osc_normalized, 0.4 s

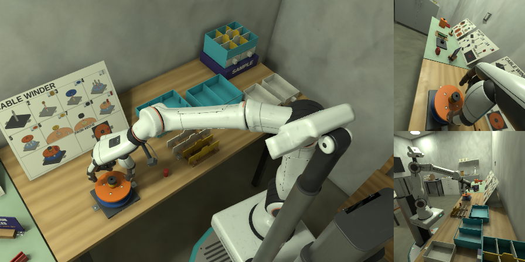R 386 475 901, 0 9 -100, 34 94 8, 59, tips 21 11 177, 21 122 178, 8 62 105, -14 57 94, -30 56 84. Base. Camera -264 582 1913, 54 -35 -77, -47 -88 7

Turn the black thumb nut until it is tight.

[0.004, -0.037, -0.037, 0.104, -0.010, 0.275, 0.12, 0.000, 0.000, 0.000, 0.000, 0.000, 0.000, 0.000, 0.000, 0.000, 0.000, 0.000, 0.000, 0.000, 0.000, 0.000, 0.000, 0.000, 0.000]
